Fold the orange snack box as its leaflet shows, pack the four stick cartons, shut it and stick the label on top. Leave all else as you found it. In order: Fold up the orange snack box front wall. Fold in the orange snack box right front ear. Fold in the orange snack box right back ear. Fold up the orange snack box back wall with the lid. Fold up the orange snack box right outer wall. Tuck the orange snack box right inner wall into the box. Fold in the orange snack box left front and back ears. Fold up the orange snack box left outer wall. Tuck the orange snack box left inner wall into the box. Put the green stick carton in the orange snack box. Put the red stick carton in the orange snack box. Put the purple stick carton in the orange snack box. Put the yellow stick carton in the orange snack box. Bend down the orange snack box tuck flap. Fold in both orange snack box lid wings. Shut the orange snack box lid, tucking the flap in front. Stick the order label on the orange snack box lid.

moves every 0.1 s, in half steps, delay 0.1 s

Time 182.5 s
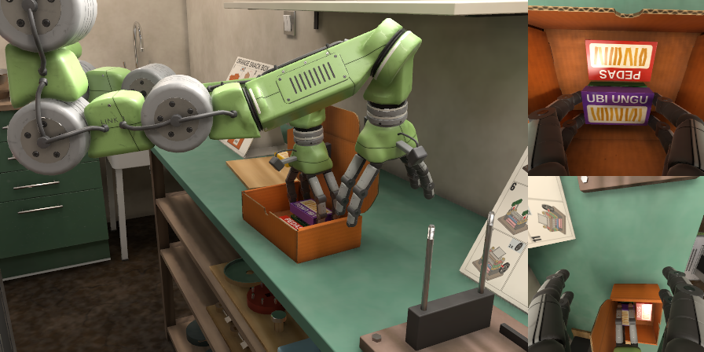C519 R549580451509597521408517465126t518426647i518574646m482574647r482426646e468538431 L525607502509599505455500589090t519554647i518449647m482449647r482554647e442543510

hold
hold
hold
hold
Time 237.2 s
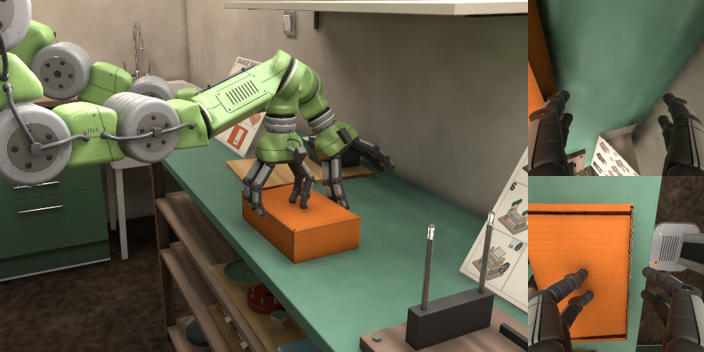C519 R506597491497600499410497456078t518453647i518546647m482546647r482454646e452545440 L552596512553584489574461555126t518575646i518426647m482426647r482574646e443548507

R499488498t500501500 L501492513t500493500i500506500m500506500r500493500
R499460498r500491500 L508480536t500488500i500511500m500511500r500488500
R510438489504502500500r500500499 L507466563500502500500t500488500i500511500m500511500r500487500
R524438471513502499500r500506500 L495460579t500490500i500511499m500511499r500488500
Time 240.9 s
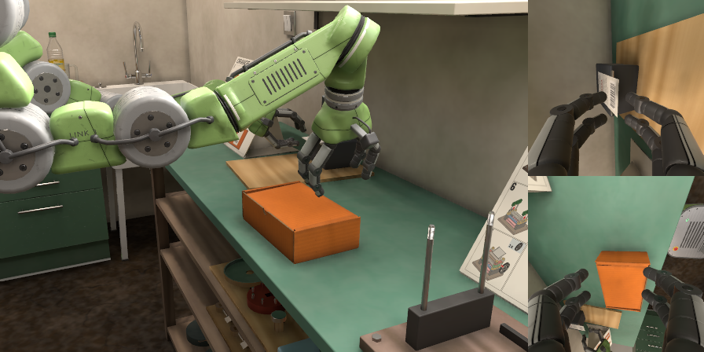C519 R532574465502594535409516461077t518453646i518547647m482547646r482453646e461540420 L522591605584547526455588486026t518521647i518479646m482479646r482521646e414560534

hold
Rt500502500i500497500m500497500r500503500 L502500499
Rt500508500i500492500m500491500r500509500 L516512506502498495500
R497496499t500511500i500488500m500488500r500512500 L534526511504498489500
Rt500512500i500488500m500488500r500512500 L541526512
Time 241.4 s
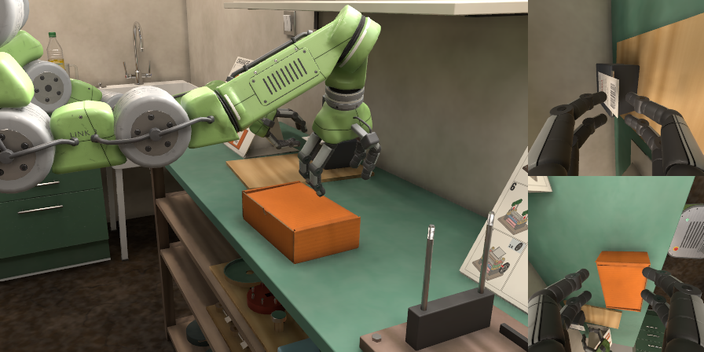C519 R531574465502594535409516461072t518456647i518544647m482544646r482455646e461540420 L524592605585546527456589486026t518521647i518479646m482479646r482521646e415559535

Rt500512500i500488500m500488500r500512500 L538514511
Rt500512500i500488500m500488500r500512500 L523504507
Rt500512500i500488500m500488500r500512500 L506500499
Rt500512500i500488500m500488500r500512500
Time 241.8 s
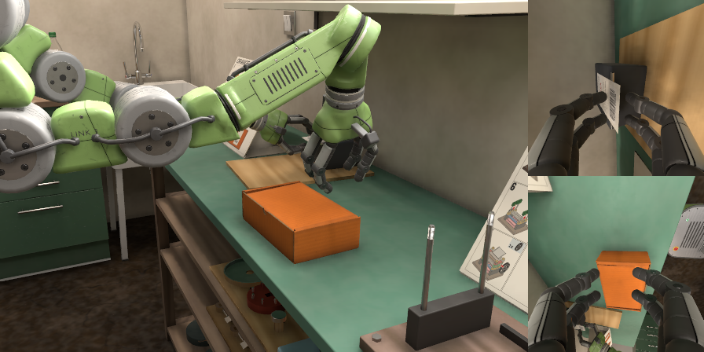C519 R532574465502594535409516461038t518474647i518528647m482527647r482472646e460540420 L532596608586543528459590487026t518521647i518479646m482479646r482521646e421555539

Rt500512500i500487500m500488500r500512500
Rt500511500i500488500m500488500r500512500
Rt500505500i500494500m500495500r500505500
Rt500503500i500495500m500495500r500505500
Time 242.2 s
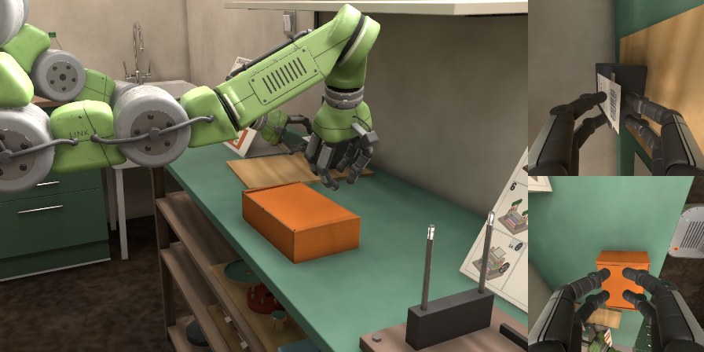C519 R531574465502594535409516461009t518488647i518514647m482514647r482486647e461540420 L531596608586543528459590487026t518521647i518479646m482479646r482521646e421555539

Rt500503499i500495498m500496499r500504499
Rt500501500i500498500m500498500r500502500 Lt500495500i500505500m500504500r500495500
Rt500503499i500495498m500496498r500504498
Rt500499500i500501500m500499500r500501500 Lt500495500m500504500
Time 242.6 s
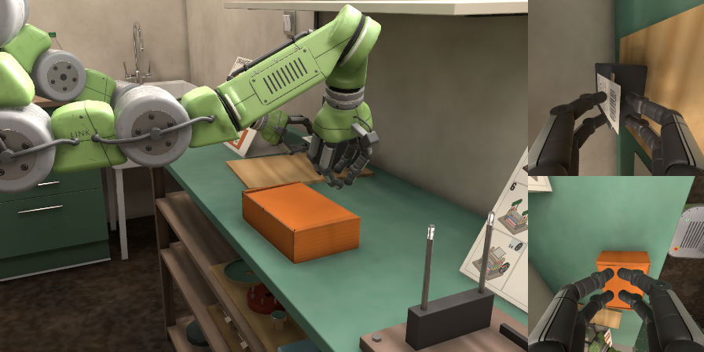C519 R532574465502594535409516461003t518490646i518510646m482510646r482489646e461540420 L531596608586543528459590487021t518518647i518481646m482481646r482519646e421555539

Lt500495500i500505500m500504500r500495500
Rt500499501i500502501m500501501 Lt500495500i500505500m500504500r500495500
Lt500495500i500505500m500504500r500495500
Lt500495500i500505500m500505500r500495500
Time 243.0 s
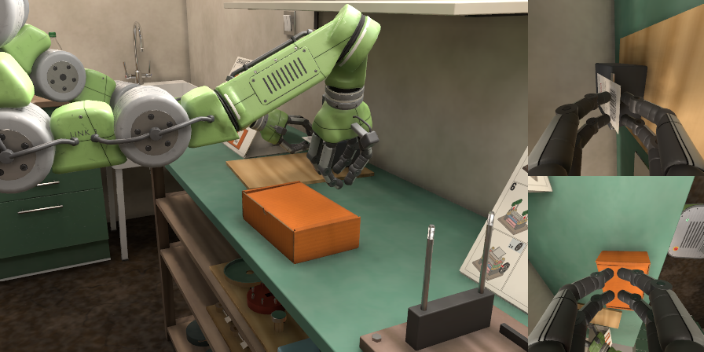C519 R531574465502594535409516461004t518490647i518510646m482510646r482490646e461540420 L531596608586543528459590487009t518512647i518487647m482486646r482513647e421555539

Lt500495500i500505500m500505500r500495500
Lt500495500i500505500m500505500r500495500
Lt500496500i500505500m500505500r500495500
L497496499i500501500m500505500r500495500
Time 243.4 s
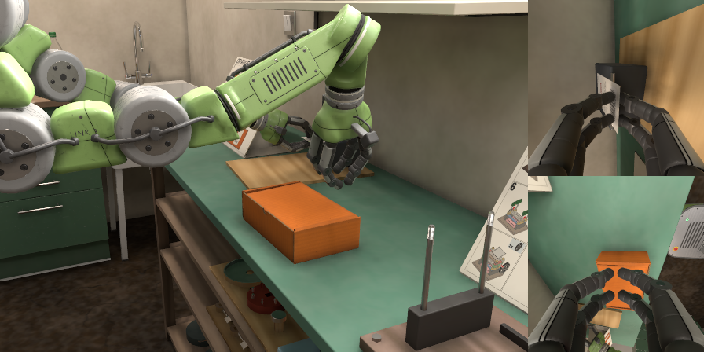C519 R531574465502594535409516461004t518490647i518510647m482510647r482490646e461540420 L531596608586543528459590487000t518507647i518491647m482491647r482508647e421555539

L499492498t500496498i500505498m500504498r500496498
L500486500t500491495i500513493m500511494r500490494
L502482499t500487492i500520489m500518490r500483490
L504474500t500486493i500521489m500519490r500483491
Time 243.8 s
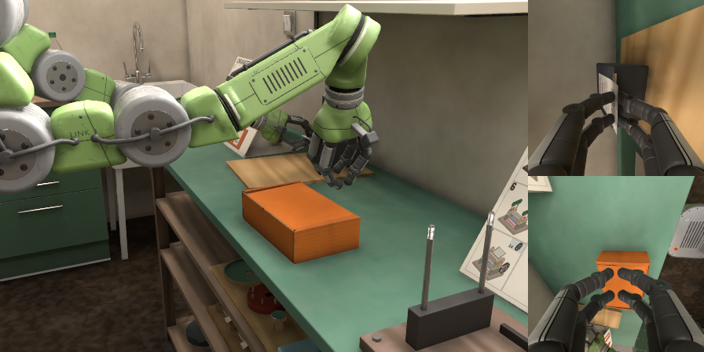C519 R532574465502594535409516461004t518490647i518510647m482510647r482490646e461540420 L532594608586543528459590487000t518505646i518492647m482492646r482505645e421554539

L504468500r500485492
L504460500t500488494
L504458500
L504456500
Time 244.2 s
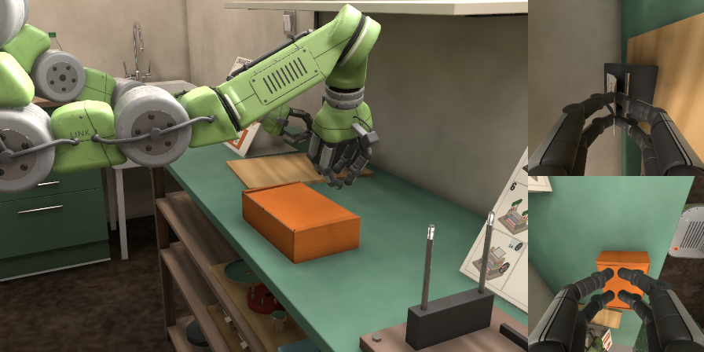C519 R531574465502594535409516461004t518490647i518510647m482510647r482490646e461540420 L533588609586543528459590487000t518504646i518493646m482493646r482504645e422552539

L501456497
L494454496
L483456492499500503500
L460460485498500505500
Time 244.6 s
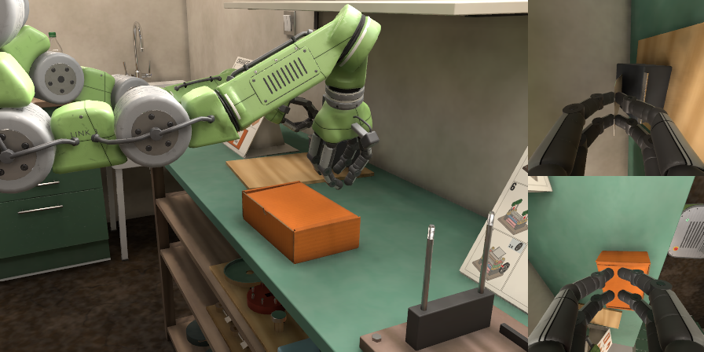C519 R532574465502594535409516461004t518490647i518510647m482510647r482490646e461540420 L533580609586543528459590487000t518504646i518493646m482493646r482504645e421551538

L429470475498500510500
L416476455496498511500
L425478429495496509500
L445482400496494506500
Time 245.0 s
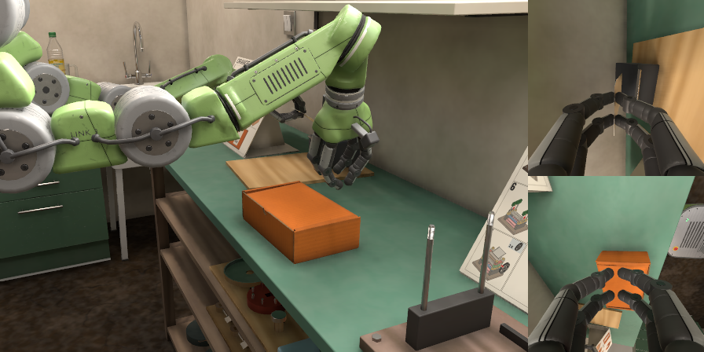C519 R531574465502594535409516461004t518490647i518510647m482510647r482490646e461540420 L519574602583549528454587484000t518504646i518493646m482493646r482504645e411558530

L464484378498492505500
L474486367500490504500
L478484361499490503500
L479486360498492501500
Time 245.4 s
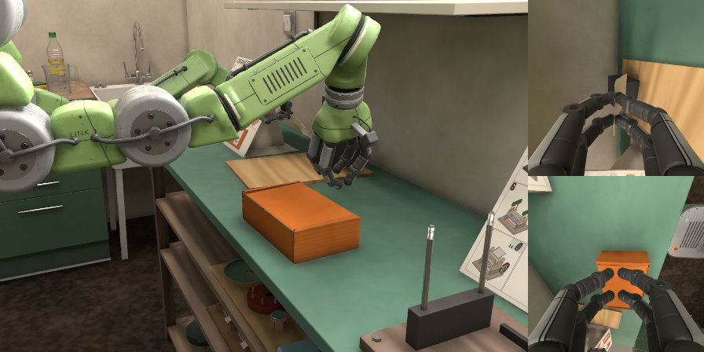C519 R532574465502594535409516461004t518490647i518510647m482510647r482490646e461540421 L512571578579552533452586481000t518504646i518493646m482493646r482504645e401564514

L483488363498492501500
L492494363500494500500
L504500361501498497500
L515504361502500495500
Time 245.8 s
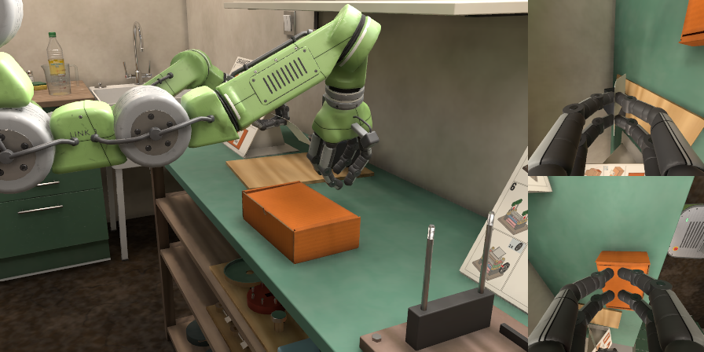C519 R531574465502594535409516461004t518490647i518510647m482510647r482490646e461540421 L509569551577552537453585478000t518504646i518493646m482493646r482504645e393566502

L520508363
L521508365502500495500
L521508365502502495500
L513514371503502492500
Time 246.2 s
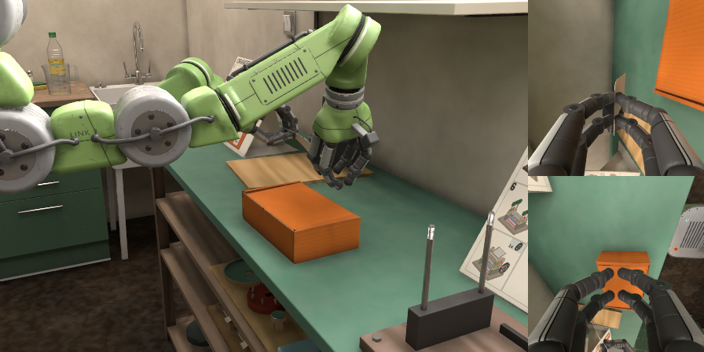C519 R532574465502594535409516461004t518490647i518510647m482510647r482490646e461540421 L514570523579548538456587479000t518504646i518493646m482493646r482504645e393568496

L501526383504502489500
L491536394505500487500
L483542402507500486500
L485534423506502489500m500519490r500486494
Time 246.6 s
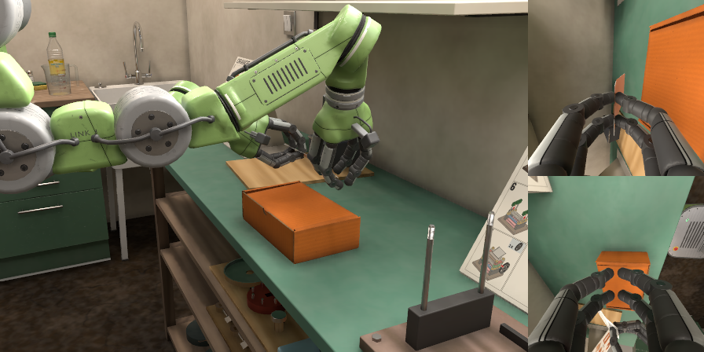C519 R532574465502594535409516461004t518490647i518510647m482510647r482490646e461540421 L514576499582541540463591482000t518504646i518493646m482493646r482504645e390571492

L491518460
hold
hold
hold
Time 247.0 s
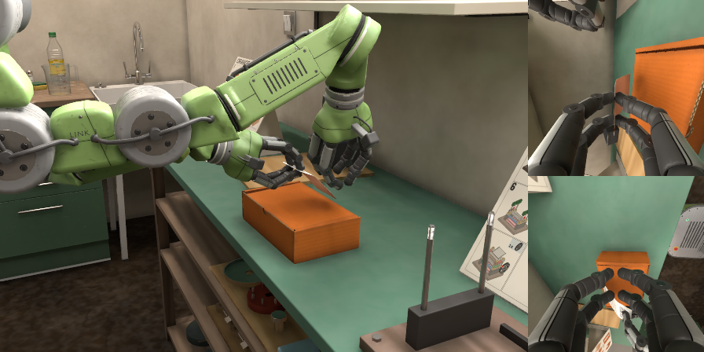C519 R532574465502594535409516461004t518490647i518510647m482510647r482490646e461540421 L513579492584537540466593484000t518504646i518493646m482493646r482504645e389572491

hold
hold
L497498503
hold
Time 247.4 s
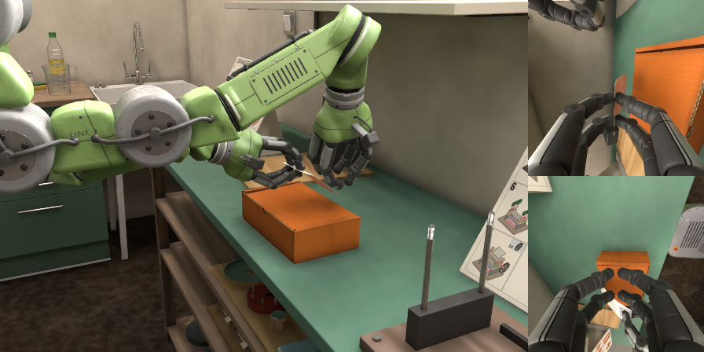C519 R532574465502594535409516461004t518490647i518510647m482510647r482490646e461540421 L513579492584537540466593484000t518504646i518493646m482493646r482504645e389572491

L496498502
hold
hold
R514510540486500504500 L496518502501500497500
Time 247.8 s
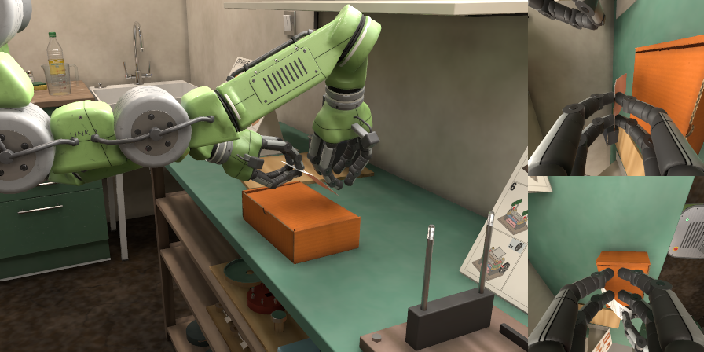C519 R532574465502594535409516461004t518490647i518510647m482510647r482490646e461540421 L513579492584538540466593484000t518504646i518493646m482493646r482504645e389572492

R528520580474498510500 L495538503502500495500
R528526604468498508500 L493550503
R516530603470498503500 L493544503
R495536595476500496500 L489536501
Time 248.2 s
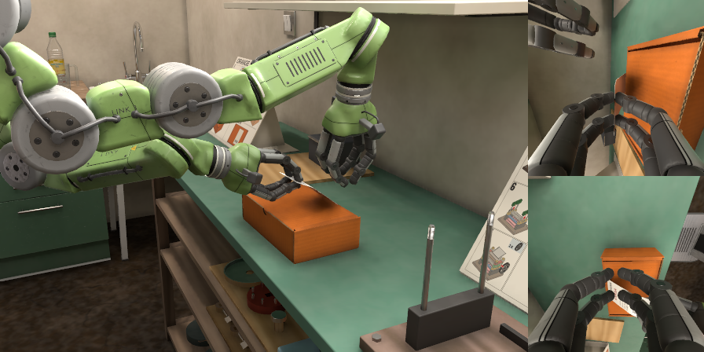C519 R537580482496599516409503458004t518490647i518510647m482510647r482490646e472532436 L512587492585535540468594485000t518504646i518493646m482493646r482504645e386574492

R478540585481500491500 L488528497
R463546577484502485500 L489516494
R459548569488502484500
R467554544492500488500
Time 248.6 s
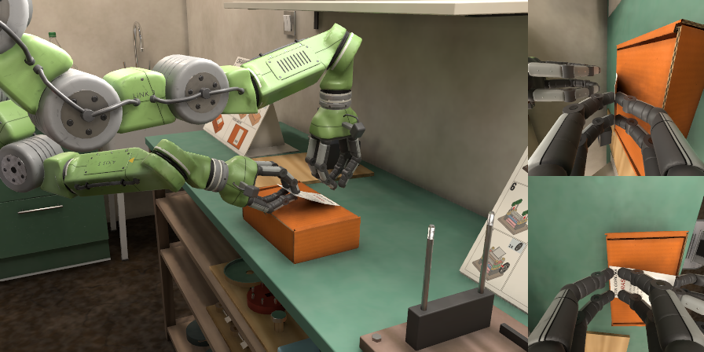C519 R532587496502600505409504458004t518490647i518510647m482510647r482490646e470532446 L511591492585535540468594485000t518504646i518493646m482493646r482504645e385575493

R481554520
R490544502
R495526498
R497510497 L499498498
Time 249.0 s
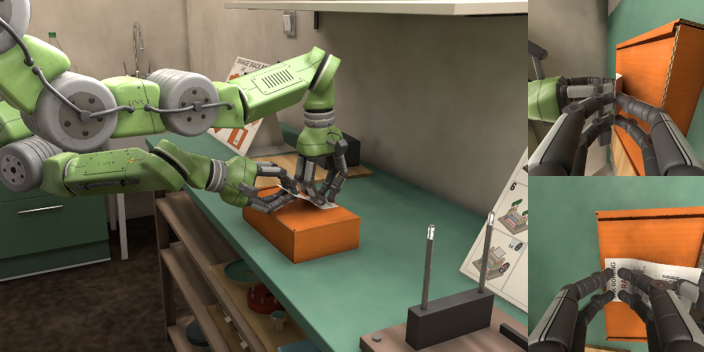C519 R529597500506600503410506458004t518490647i518510646m482510647r482490646e466538449 L511592492585535540468594485000t518504646i518493646m482493646r482504645e385575493

hold
hold
hold
R497506497m500501501 L500496500499500503500t500492496i500515493m500515493r500489495
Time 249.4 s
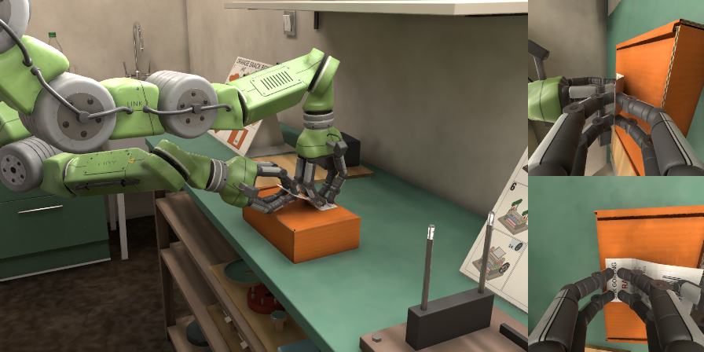C519 R529597500506600503410507458003t518490647i518510646m482509646r482490646e466538449 L511592492585535540468594485000t518504646i518493646m482493646r482504645e385575493

R497508497i500501501 L503494501497500503500t500497499i500505498m500505498r500496499
L505492502t500501500i500499500m500499500r500501500
Rm500502501 L505494502t500501500i500499500m500499500
Rt500499499 Lt500502500i500498500m500498500r500502500
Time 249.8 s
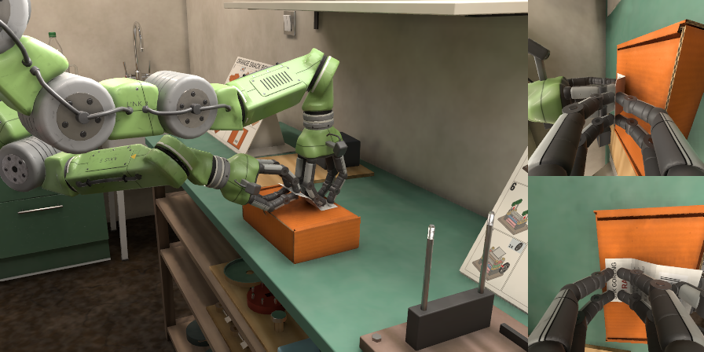C519 R529597500507600503410507458003t518490647i518509646m482509646r482490646e466538449 L512591493584537540467593484000t518505646i518492647m482492646r482505646e386574492

Ri500502501 Lt500503500i500498500m500498500r500503500
Lt500507500i500495500m500495500r500507500
Rm500503501 Lt500515500i500489500m500489500r500515500
Rt500501500 Lt500516500i500491500m500491500r500516501
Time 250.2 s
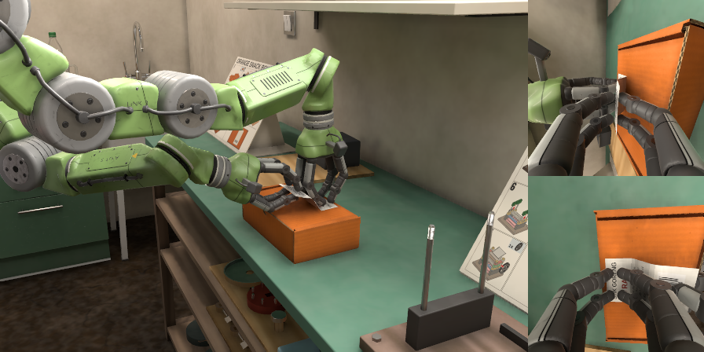C519 R529597500506600503410507458004t518489646i518509646m482509646r482490646e466538449 L512591493584537539467593484011t518513646i518487646m482487646r482512645e387574492

Lt500513500r500515501
Rt500501501i500503502 Lt500508500i500497500r500510501
Rm500503502 Lt500503500i500501500m500501500r500503500
Rm500504502 Lt500492498i500510497m500510497r500488497
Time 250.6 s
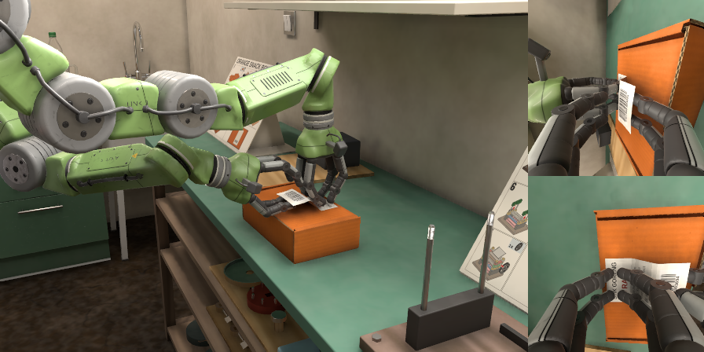C519 R529597500506600503410507458003t518490647i518509646m482509646r482490646e466538449 L512591493584537540467593484030t518527646i518481646m482481646r482526646e387574492

L501500497t500482495i500522491m500521492r500474492
Lt500474490i500532483m500531483r500465484
Lt500483493i500523488m500522488r500476489
Lt500493499i500509497m500510496r500489496
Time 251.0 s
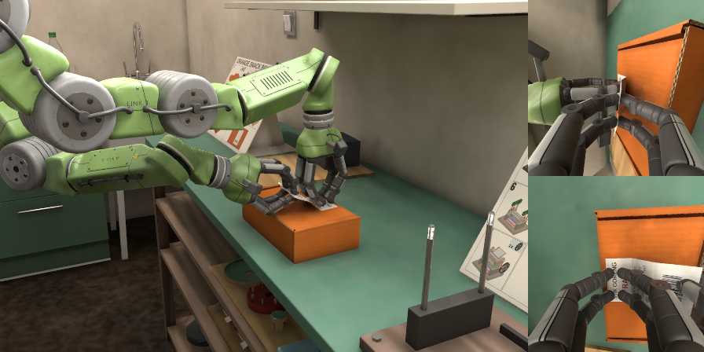C519 R529597500506600503410507458003t518490647i518510647m482510647r482490646e466538449 L512591492584537539466593484000t518510642i518499640m482497640r482508641e387574492

Ri500503501 Lt500499501i500502501m500503500r500496500
Lt500503502i500498502m500498502r500501502
Lt500504502i500496502m500496502r500503502
Lt500505502i500495502m500495502r500505502
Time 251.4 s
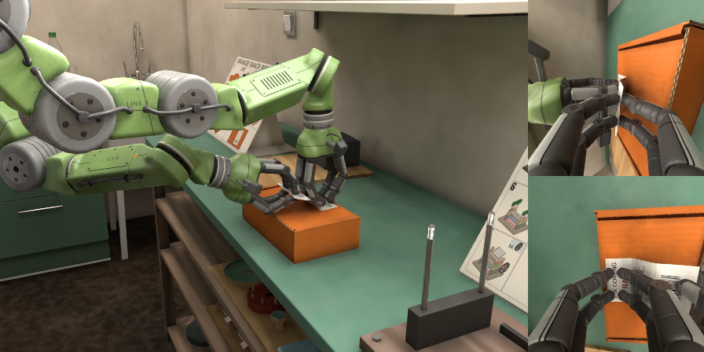C519 R529597500506600503410507458003t518490647i518510646m482510646r482490646e466538449 L512591492584537540467593484000t518512644i518497642m482495642r482510644e387574492

Li500493503m500494503r500505502
Lt500503501i500493503m500495503r500505502
Lt500502500m500496501
R497510497 L497500499t500502500i500496501m500497501r500503501
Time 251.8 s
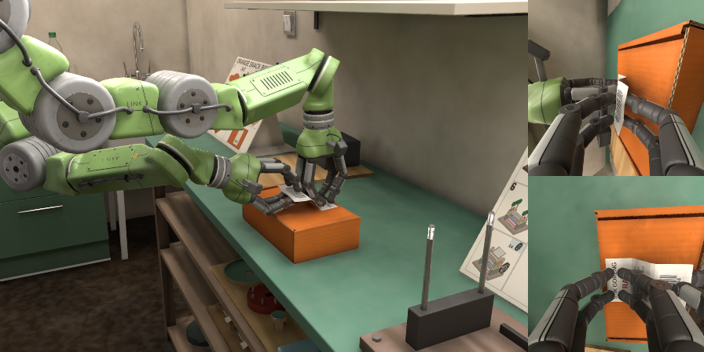C519 R529597500506600503410507458003t518490647i518510646m482510646r482490646e466538449 L512591492584537540467593484012t518517646i518489645m482489645r482515645e387574492

R497512497 L492502497m500497501r500503501
R497516497i500504502 L489502494
R497518497 L486502493
R497520497m500504502 L486500493t500501500i500499500m500499500
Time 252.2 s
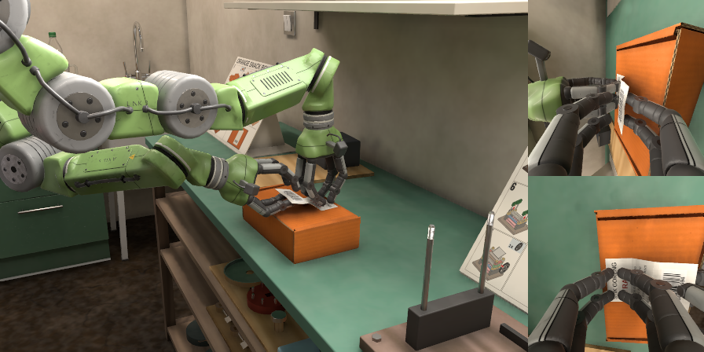C519 R529597500507600503410507458003t518490647i518510646m482510646r482490646e466538449 L510591491584537540467593484016t518519646i518487646m482487646r482518647e385574493

R497522497 L486500493i500499501
R497524497t500499500 L482498490t500499500i500493501m500494500r500502500
L482498489t501498499
L481498487
